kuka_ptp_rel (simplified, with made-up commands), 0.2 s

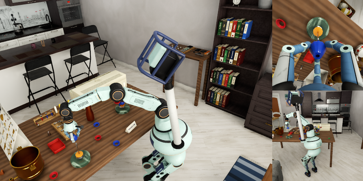R joints -10 42 55 -2 73 -30, 616 111 233, 1 0 -100, 76 66 0, 43, tips 0 -30 146, 27 14 146, -25 13 146. Torso joints 236. Base. Camera 191 1180 1230, -3 -85 -52, -100 7 -6

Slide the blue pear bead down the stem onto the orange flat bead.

PTP_REL {A1 -0.21, A2 -0.20, A3 3.22, A4 -0.07, A5 -3.02, A6 0.32}
GRIP(28.3)
